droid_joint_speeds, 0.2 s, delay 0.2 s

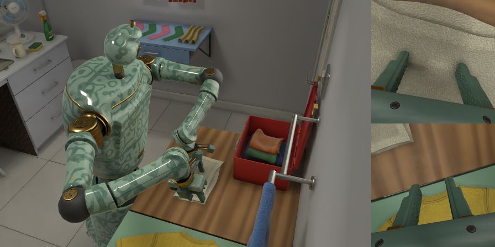R joints 106 67 -85 116 -113 92 -65, 509 -265 152, 21 25 -95, 98 -7 20, 34. L joints 108 1 -109 103 -131 87 78, 445 -53 20, 24 -1 -97, -4 -100 0, 67. Torso joints 212. Base. Camera 752 -948 1026, -29 74 -61, 94 34 -4

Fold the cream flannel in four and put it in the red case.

[0.00, 0.00, 0.00, 0.00, 0.00, 0.00, 0.00, 0.69, 0.00, 0.00, 0.00, 0.00, 0.00, 0.00, 0.00, 0.42, 0.000, 0.000, 0.000, 0.00]
